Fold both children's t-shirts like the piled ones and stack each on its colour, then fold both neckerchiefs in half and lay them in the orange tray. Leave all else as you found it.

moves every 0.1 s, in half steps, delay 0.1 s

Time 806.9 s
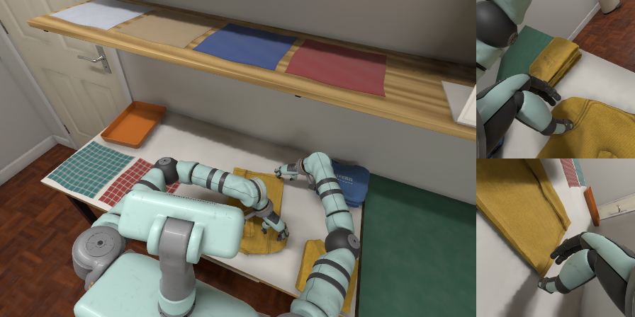C548 R559700405511595529404503529037t513515605i518564605m503564605e579662315 L538694339500600500409500542037t513486605i518436605m503436605e449656373

hold
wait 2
L497498499
R498494497 L498498501
hold
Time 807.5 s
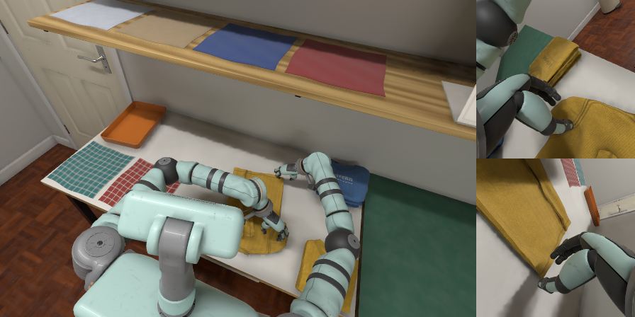C548 R559700405512595529404503529037t513515605i518564605m503564605e579662315 L538694339500600500409500542037t513486605i518436605m503436605e449656373

hold
hold
R496500498498498501500 L506504491500512500500
R496504498498496504500 L516512485501524502500
R499506498497496507500 L520516482504526502500
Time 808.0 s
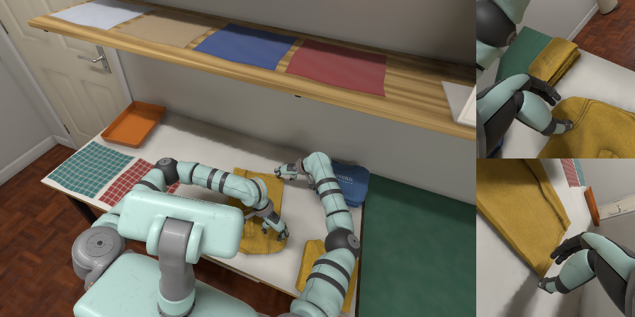C548 R559700405511595528404502528037t513515605i518564605m503564605e578662316 L539696338500600500412500547037t513486605i518436605m503436605e452658372

R498506497497496507500 L520514482504526502500
R498504497498496504500 L518514484502526503500
R496504498498496504500 L517514482501526502500
R496504498498496504500 L517514482503528501500
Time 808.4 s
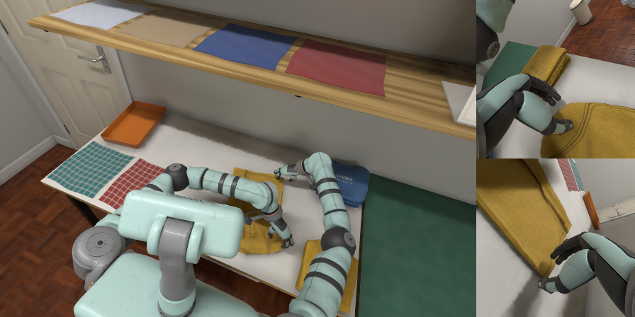C548 R559702405506596527403499525037t513515605i518564605m503564605e576662317 L543699335497600502422497562037t513486605i518436605m503436605e458660369

R496506498498496504500 L516514485504526502500
R498508497 L511514488503520501500
R498510497 L505514492503516501500
R498510497500500500500 L503514493501514502500
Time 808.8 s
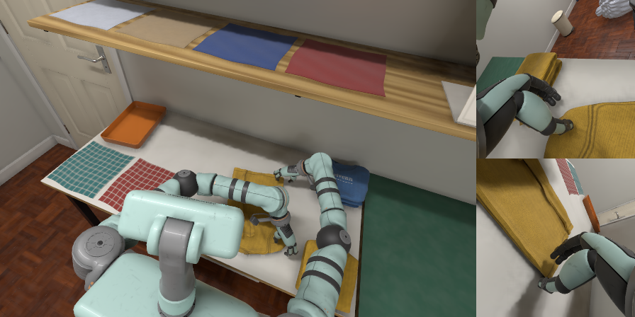C548 R559704405502597525403497522037t513515605i518564605m503564605e574663319 L547703332497600504435495576037t513486605i518436605m503436605e465662365

R496510498 L503514493501512502500
R498508497 L501512497
R498506497 L499508498
R498506497 L497508499
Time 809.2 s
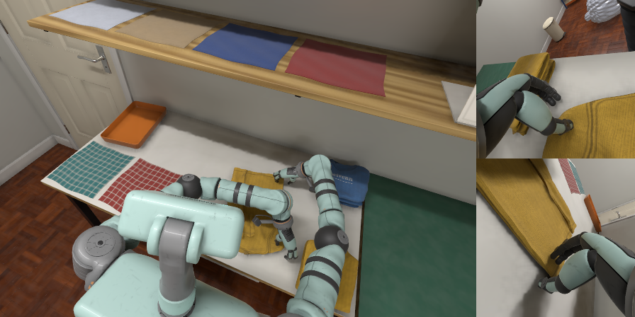C548 R559707405502597525403496522037t513515605i518564605m503564605e573664319 L548707331496600505442493581037t513486605i518436605m503436605e467664362

R497506495 L497506499
L496502498
hold
hold
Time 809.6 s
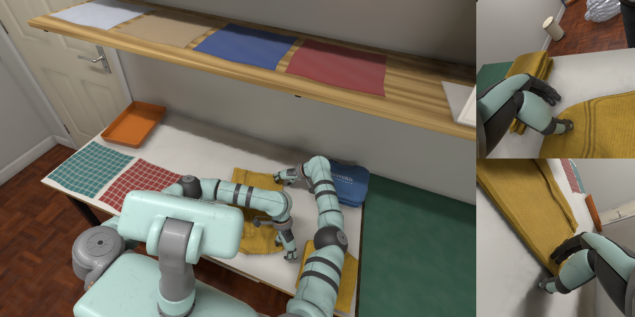C548 R559708405502597525403496522037t512514605i517564605m503564605e573664319 L548708331496600505442493581036t513486605i517436605m503436605e467665362

R496500498t501504500i500498501m500497500 L497500502t500496500i500502500m500503500
R492500498t501506500i500496501m500495500 L495500503t500494500i500504500m500505500
R492500498i500495500m500495500 L493500504t500494500
R492500498t500505500i500494500m500494500 L494500506t500495500i500504500m500505500
R492500498t500505500i501494500m500494500 L494500506t500495500i500504500m500505500
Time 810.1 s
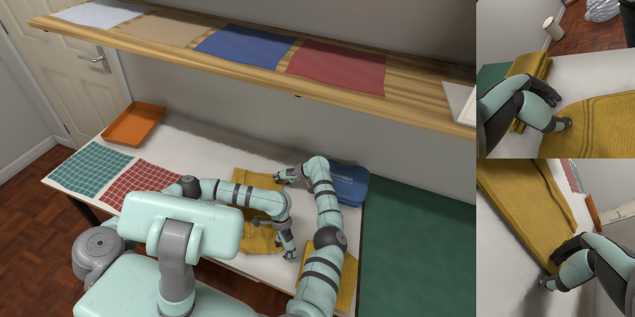C548 R558708405502597525403496522029t513519605i517560606m503560605e572665319 L548708331496600505442494581028t513481605i517439605m503441605e467665362

R493500500t500505500i501494500m500494500 Lt500495500i500504500m500505500
R494502499t500505500i500494500m500494500 L495500503t500496500i500504500m500505500
R493502497t500505500i500494500m500494500 L494500506t500496500i500504500m500505500
R493502497t500505500i500494500m500494500 L494500506t500495500i500504500m500505500
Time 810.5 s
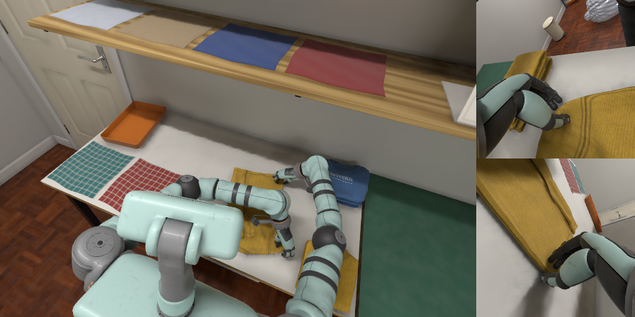C548 R557708405502597525403496522016t513524605i518554606m503552606e572665319 L547708332496600505442494581018t513476605i517442605m503447605e466665363

R494502499t500505500i500493500m500494500 L494500506t500495500i500504500m500505500
R494502499t500506500i500493500m500494500 L494500506t500495500i500504500m500505500
R494502499t500506499i500493499m500494499 L494500506t500495500i500504500m500505500
R494502499t500506499i500492498m500493499 L496500505t500495500i500505500m500506500
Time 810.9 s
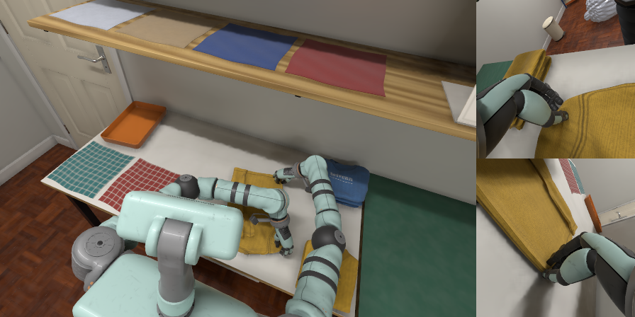C548 R555708405502597525403496522004t513530605i517547606m503545606e571665320 L546708333496600505442493581008t513470605i517447605m503452605e465665363

R494502499t500506499i500493498m500494499 L495500503t500495500i500505500m500506500
R496502498t500509497m500496498 Lt500494500i500505500m500506499
Rt502526489i498484493m501491495 Lt500494499i500505500m500506499
Rt505539478i497475486m502486491 Li500506500m501503499
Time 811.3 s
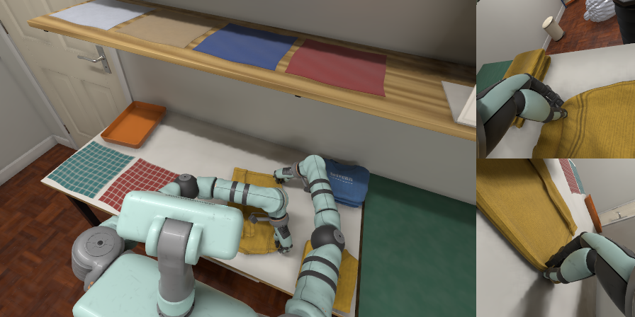C548 R554708406502597525403496522000t513530606i518543606m503542606e571665320 L546708334496600505442493581000t513466605i517452606m503457606e465665364

Rt506542473i496473483m502485490 Lt500497499i500507499
Li500508498
Ri496473483 Lt500488496i499508497m500506497
Lt502473488i498517492m501511494
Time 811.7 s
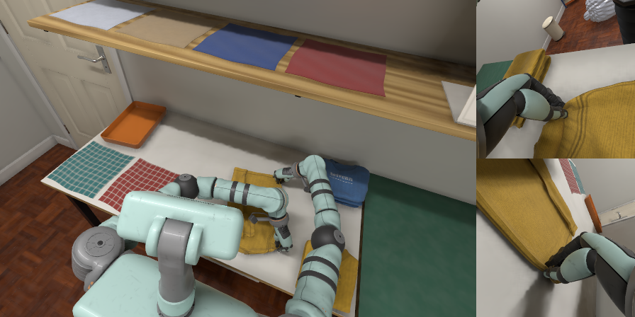C548 R554708406502597525403496522000t513531605i518542606m503542606e571665320 L546708334496600505442493581000t513467606i518455606m504458607e465665364

Lt505460477i497526486m501515491
Lt506457472i497529483m503515490
Lm503514491
Lt506458473
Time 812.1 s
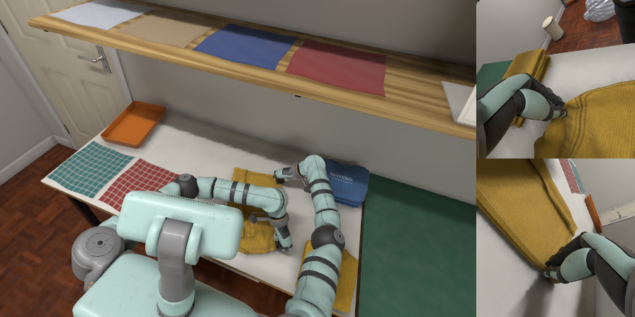C548 R554708406502597525403496522000t513531605i518543606m503542606e571665320 L546708334496600506442493581000t513465605i518456606m503460606e465665364

L498500501
R498498497 L496494501500494500500
R498494497 L496486501500488500500
R496490498 L496480501499484498500
R495486496 L493480500499484498500
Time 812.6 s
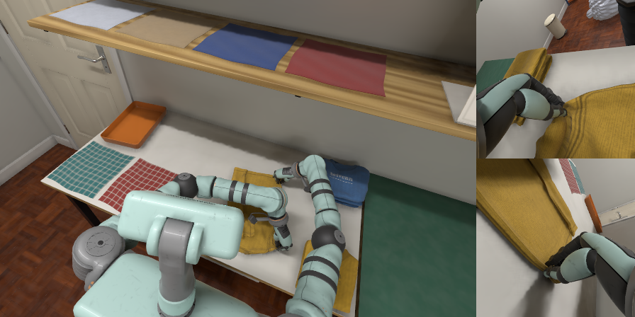C548 R554708406502597525403496522000t513531605i518543606m503542606e571665320 L545707334496600505439493579000t513465605i518455606m503460606e464665365

R493486497501500497500 L490480499499484498500
R493488497 L488480500499484498500
R492488498499500498500 L487482499500484500500
R492488498 L487482502500484500500
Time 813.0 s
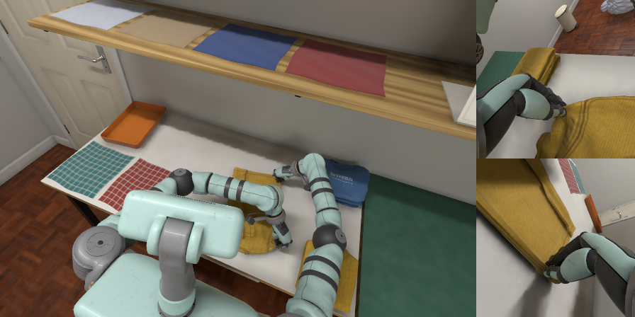C548 R554706406503597525403498522000t513531605i518543606m503542606e572664320 L544703335496600504429495570000t513464605i518455606m503461605e460662367

R491490497 L485482503499484498500
R491490497 L482484502499484498500
R492490498499500498500 L482486502500484500500
R490490499 L482486502498484501500
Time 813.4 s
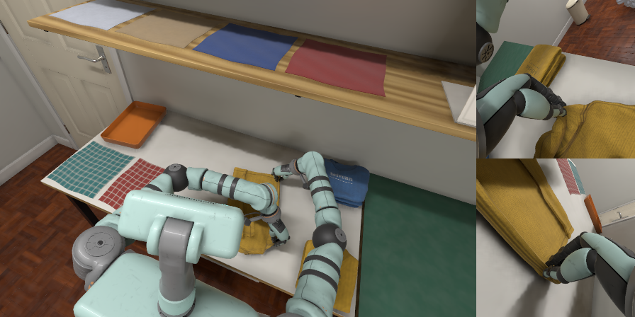C548 R552704406504597525403498522000t513531605i518543606m503542606e571663320 L541700335497600503421495561000t513464605i518455606m503462605e456660370

R489492498 L481488503499482498500
R489494498 L479490501499484498500
R487494499 L479490501499484498500
R487492499501500497500 L478490503500484500500
